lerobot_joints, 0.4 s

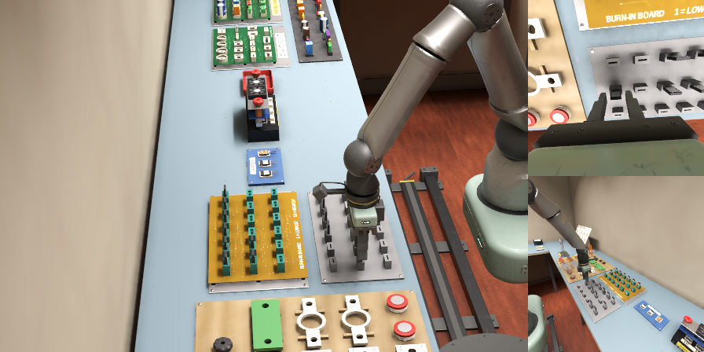R joints -31 22 -8 124 5 35 20, 414 173 855, 0 0 -100, 1 -100 0, 34. Torso joints 463. Base. Camera 632 1659 1984, -1 -85 -53, -100 4 -4
{"j1.pos": -31.5, "j2.pos": 21.8, "j3.pos": -7.5, "j4.pos": 123.5, "j5.pos": 4.6, "j6.pos": 35.0, "j7.pos": 20.3, "grip.pos": 31, "t1.pos": 463.0, "forward.pos": 0.0, "left.pos": 0.0, "turn_left.pos": 0.0}

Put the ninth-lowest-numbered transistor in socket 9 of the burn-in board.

{"j1.pos": -31.3, "j2.pos": 22.6, "j3.pos": -7.4, "j4.pos": 123.5, "j5.pos": 4.8, "j6.pos": 34.2, "j7.pos": 20.1, "grip.pos": 31, "t1.pos": 463.0, "forward.pos": 0.0, "left.pos": -0.1, "turn_left.pos": 0.0}
